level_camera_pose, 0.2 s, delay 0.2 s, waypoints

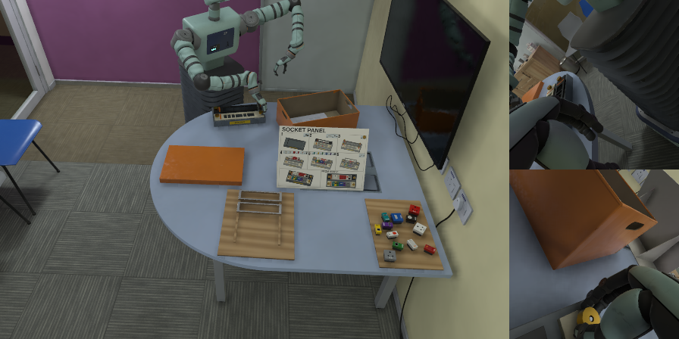R 62 1360 1946, 0 100 0, 61 0 -79, 15, tips 12 25 104, 20 50 105, 5 55 105. L 182 1288 2262, 0 100 0, 89 0 45, 37, tips 13 -14 104, 20 -64 106, 5 -64 105. Base. Camera 1419, 1 68 73, 100 -2 0
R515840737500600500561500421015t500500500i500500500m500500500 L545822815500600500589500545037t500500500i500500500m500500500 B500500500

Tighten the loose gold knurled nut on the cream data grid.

R515840736500600499538499408001t506536481i497483492m500481491 L545822815500600500590501545038
